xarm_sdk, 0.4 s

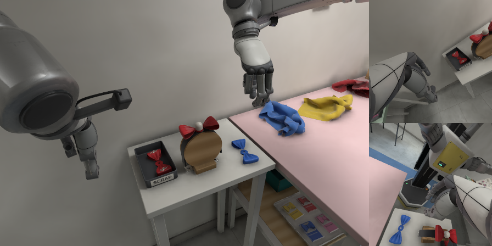R 522 -225 237, 0 0 -100, -92 38 0, 23, tips 15 31 134, 26 70 135, 7 71 135, -11 43 71. L 506 188 237, 0 0 -100, -100 7 0, 19, tips 16 -26 122, 17 -75 123, 7 -47 80, -11 -43 71. Base. Camera 145 166 520, 75 -36 -56, -48 -88 -7
right.set_servo_cartesian([521.8, -224.5, 237.3, 179.9, -0.3, -112.6])
right.set_gripper_position(192)
right.move_thumb(15.3, 30.8, 134.4)
right.move_index(26.1, 70.2, 135.5)
right.move_middle(7.1, 70.6, 135.1)
right.move_ring(-10.9, 43.0, 70.8)
left.set_servo_cartesian([505.8, 187.7, 236.9, -179.9, 0.0, -93.9])
left.set_gripper_position(157)
left.move_thumb(15.6, -25.9, 122.1)
left.move_index(17.2, -75.5, 123.2)
left.move_middle(7.0, -46.9, 80.2)
left.move_ring(-10.7, -43.4, 70.8)
base.move(0.0, 0.0, 0.0)

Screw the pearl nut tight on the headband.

finish()
